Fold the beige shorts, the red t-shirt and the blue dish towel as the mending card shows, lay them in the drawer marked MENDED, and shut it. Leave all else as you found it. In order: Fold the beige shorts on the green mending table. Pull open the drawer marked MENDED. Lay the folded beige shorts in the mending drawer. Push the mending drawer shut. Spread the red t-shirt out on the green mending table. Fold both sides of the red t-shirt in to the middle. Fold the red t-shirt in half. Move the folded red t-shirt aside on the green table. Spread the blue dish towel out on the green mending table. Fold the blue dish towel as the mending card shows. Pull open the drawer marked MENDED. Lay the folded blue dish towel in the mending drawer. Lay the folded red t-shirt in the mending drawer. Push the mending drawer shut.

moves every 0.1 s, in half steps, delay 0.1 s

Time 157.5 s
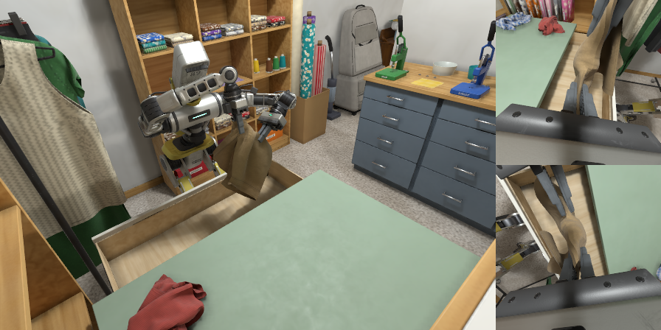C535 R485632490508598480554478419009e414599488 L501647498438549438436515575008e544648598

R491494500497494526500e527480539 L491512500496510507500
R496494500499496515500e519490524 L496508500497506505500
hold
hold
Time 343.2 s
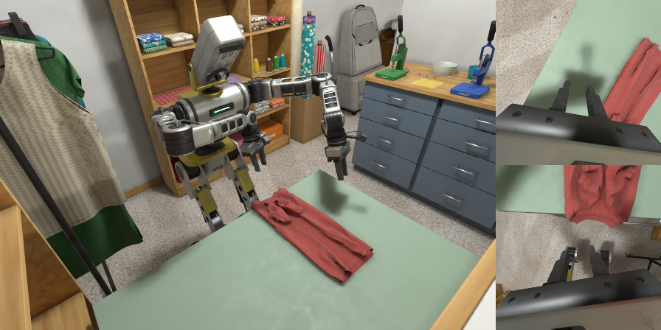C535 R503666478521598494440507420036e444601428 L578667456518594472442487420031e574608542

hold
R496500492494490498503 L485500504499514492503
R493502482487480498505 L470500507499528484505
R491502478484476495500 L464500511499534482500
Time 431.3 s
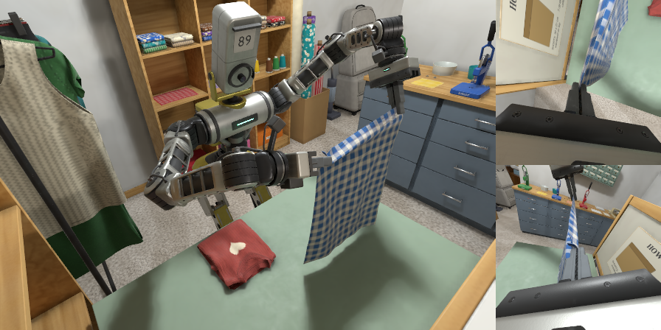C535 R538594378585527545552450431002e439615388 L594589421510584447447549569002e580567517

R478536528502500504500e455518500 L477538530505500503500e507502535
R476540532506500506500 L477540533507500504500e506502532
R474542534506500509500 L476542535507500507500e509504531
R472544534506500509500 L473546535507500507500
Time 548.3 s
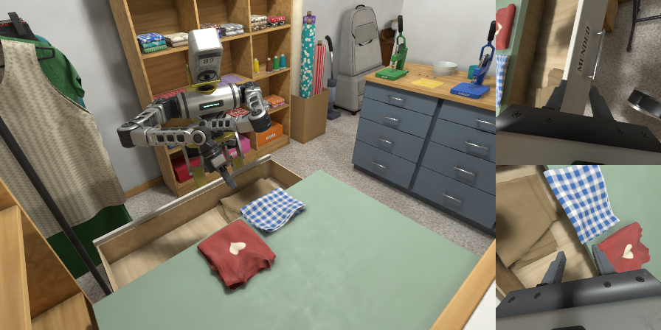C535 R475668453544585472533455417050e381624486 L443691514500572430452561563046e505636522

R504522495493482495500 L573460469497502501503e596444523
R506530494495484496500 L581466457497502503500
R509528493493484495504 L586468450497504503503
R507528492492484497500 L586478448
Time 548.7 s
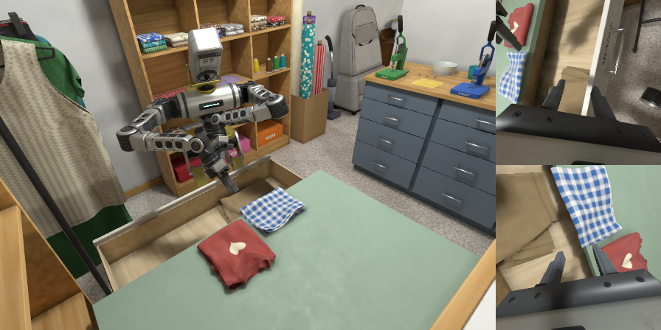C535 R477674451551582474543449425057e379629486 L461682505497570429452562563052e531622531

R505526493494484498500 L582486448499502502500
R506524494495490496500 L579494452
R506522494495494496500 L576498453499500502503e567492562
R506520496495496496500 L574502452e556494558
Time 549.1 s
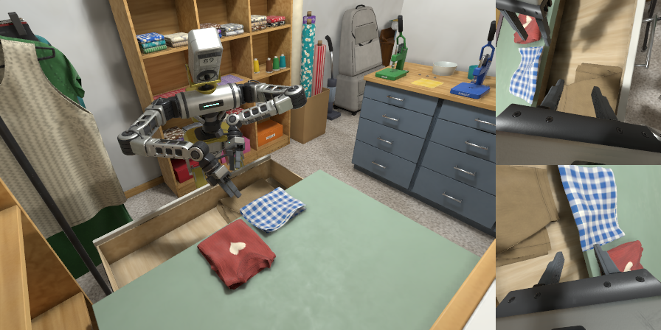C535 R478678450555580475547446431057e379632486 L477680496496570429452561563055e545620541

R506520496495498496500 L572506451e547498553
R506520496497498497500 L573510450e537502545
R506518496497498497503 L573510450500500500503e532504541
R506518494494498498500 L574516448e526506535
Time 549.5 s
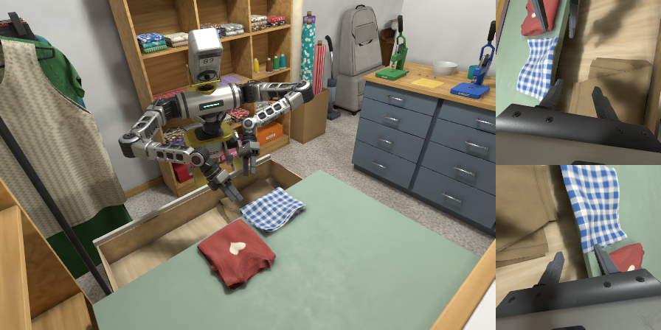C535 R479683449558577474547442434057e379636486 L494682484495570429452561563058e557619555

R506520494494496498500 L573522445e515508522
R508518494495496496500 L573526443e510508514
R506518496497498497500 L568528446
L544518467498500499500
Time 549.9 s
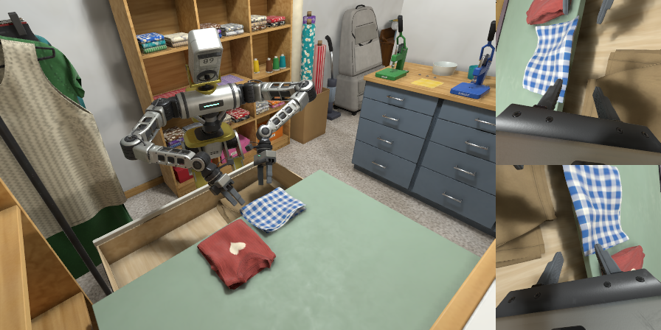C535 R480687448560575472548439437060e380638486 L510687472495570429452561563058e560621558

R500504500498500499500 L517506489
hold
R500500500
hold
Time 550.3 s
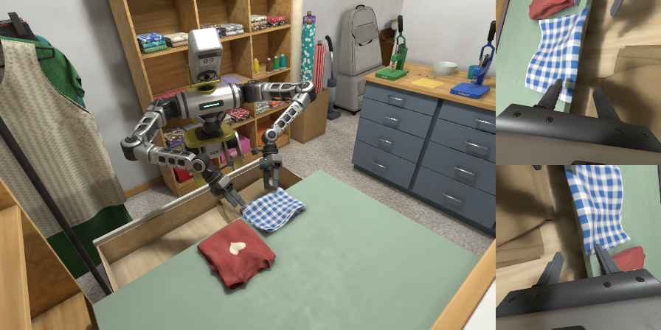C535 R481688448560575472547438437060e380639486 L512688471495570428453562563058e560622559

hold
R501498498
R503498499
R503498499
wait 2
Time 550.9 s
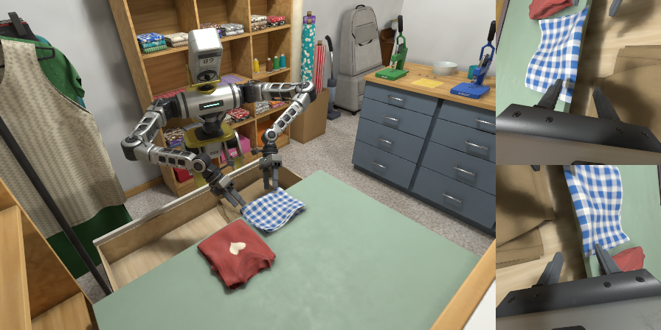C535 R481687448560575472547438437060e380638486 L512688471495570428453562563058e560622559

hold
R515502486500500500497 L514504490
R532506475 L526506480500500500497
R532510475 L528510480
R521512484 L520512486
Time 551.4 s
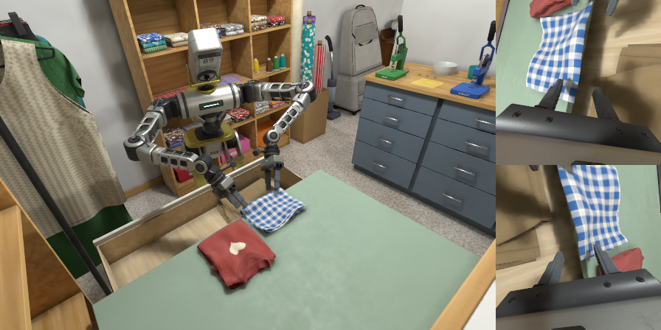C535 R485688444560575472548438437057e386639485 L515689468495570428453562563055e560622559

R510516491 L511516493
R506522496500500500496 L504518495500500500497
R501520496 L501516496
R501512498500500500495 L501510498500500500496
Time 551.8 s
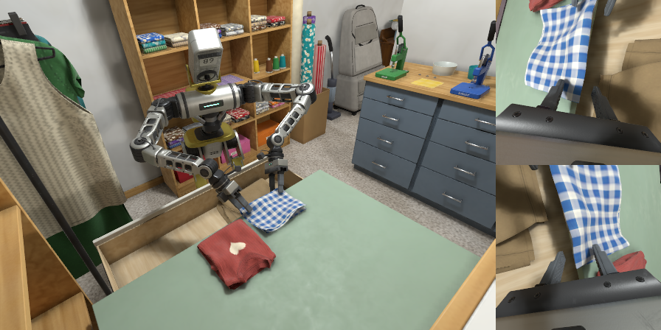C535 R487692442560575472548439437053e388641486 L517692467495570428453561563052e560625558

hold
R500500500500500500494 L503500499502500501493
R499496502
R497496503500500500494 L500500500502500501494
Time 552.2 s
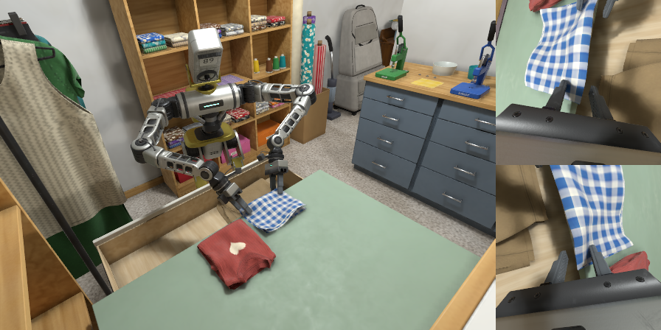C535 R487693442560575472548438437042e389642486 L517692466495569428453562563042e560624558

R497496501
R497496501500500500495 L500500500502500501494
R500494500 L503498499
R503494499500500500492 L503500499502500501492
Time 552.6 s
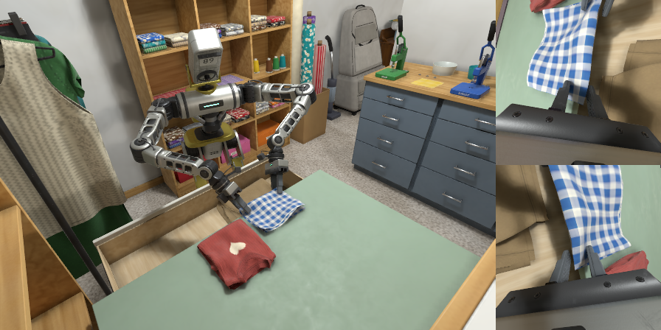C535 R487692443560575472548438437031e388641486 L518691466495569428453562563031e560624558

R503494497 L503498499
R503496497500500500490 L503498499500500500490
R504494495500500500490 L503496497500500500490
R504496495500500500495 L503500497502500501493
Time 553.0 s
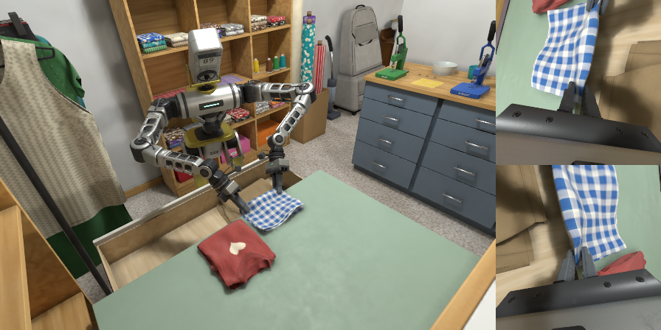C535 R487690442560575472547438437013e388641485 L518690465495569428453562563015e560623558

R502494494 Le494486494
R501500496 L503506499
hold
hold
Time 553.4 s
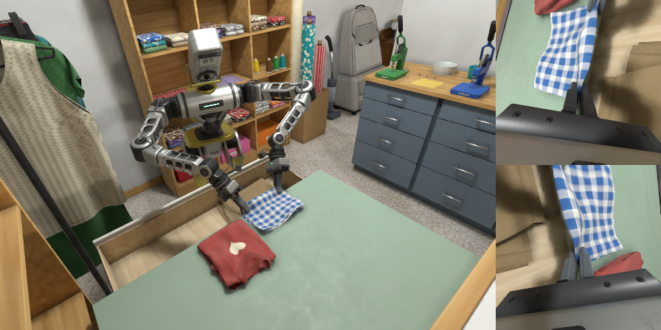C535 R488689442560575471547438437007e389640485 L518689465495569428453562563007e560621558

hold
R501502498502500501495
hold
R500502500500500500500
